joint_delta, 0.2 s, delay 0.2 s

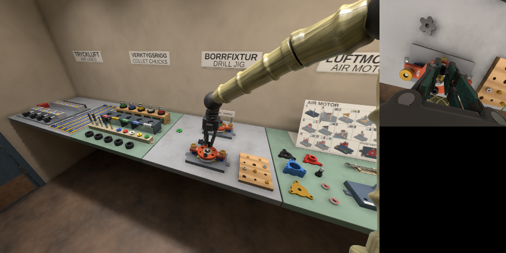R joints 145 18 26 107 -37 -52 61, 709 -137 100, 0 0 -100, -38 -92 0, 18. Torso joints 503. Base. Head -2 31. Camera 140 -4 536, 86 -4 -51, -4 -100 0

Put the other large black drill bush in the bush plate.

R490502502503488508509492 B500500500 E501500
